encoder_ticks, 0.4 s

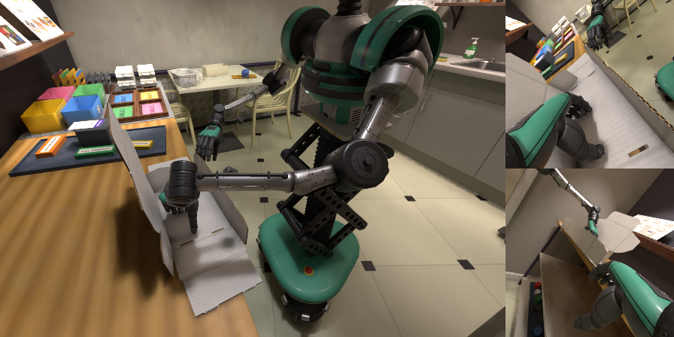R joints 3 46 -22 99 110 -39 -79, 438 -148 797, 26 46 -85, 42 74 52, 78, tips 15 0 125, 21 93 126, 4 93 126, -13 94 122, -27 92 108. L joints 48 32 -35 66 79 -78 -69, 557 194 837, 2 -1 -100, -17 99 -1, 66, tips 15 -6 124, 21 -87 126, 4 -88 125, -13 -88 122, -27 -90 109. Torso joints 280. Base. Camera 543 657 1291, -27 -78 -57, -94 33 0
2087,2568,1800,3176,3298,1609,1149,78,15,0,125,21,93,126,4,93,126,-13,94,122,-27,92,108,2599,2407,1649,2801,2952,1155,1259,66,15,-6,124,21,-87,126,4,-88,125,-13,-88,122,-27,-90,109,280,0,0,2048

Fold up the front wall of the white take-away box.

2166,2678,1676,3387,2739,1657,1866,83,15,-2,125,21,96,126,4,96,126,-13,96,122,-28,97,106,2591,2400,1644,2779,2948,1164,1249,51,20,-12,125,20,-86,125,5,-87,126,-13,-88,121,-27,-91,109,278,0,0,2048
